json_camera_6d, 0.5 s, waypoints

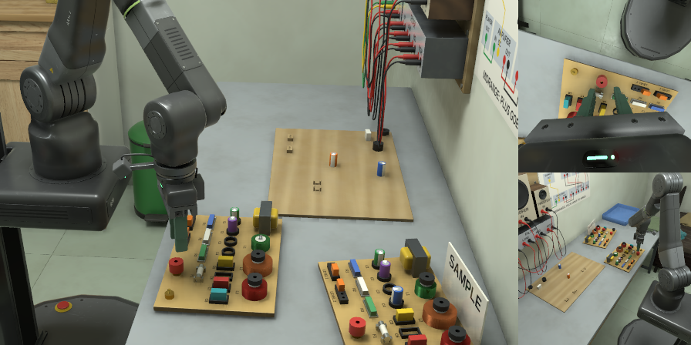R -139 113 1204, -1 89 46, -30 -44 85, 34. Base. Camera 735, 1 -89 -46
{"arm": {"position": [-0.139, 0.113, 1.204], "rotation": [-0.955, 0.125, -0.268, -0.295, -0.440, 0.848], "gripper": 0.034}, "base": [0.000, 0.000, 0.000]}

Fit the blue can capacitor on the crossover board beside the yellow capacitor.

{"arm": {"position": [-0.089, 0.064, 1.257], "rotation": [-0.571, 0.371, -0.733, -0.821, -0.273, 0.502], "gripper": 0.030}, "base": [0.000, 0.000, 0.000]}
